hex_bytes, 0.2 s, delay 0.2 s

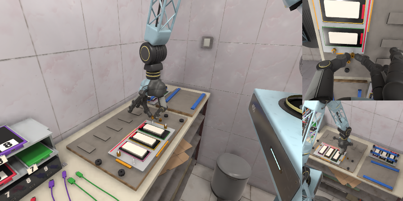R 10 370 623, 1 100 -1, -85 1 52, 10, tips 0 -18 176, 30 111 168, 0 15 178, -30 111 168. Camera 447, 0 43 90, 100 -1 0

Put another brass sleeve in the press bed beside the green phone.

7FF801839800800800FFF800800800800800800800800800800800800
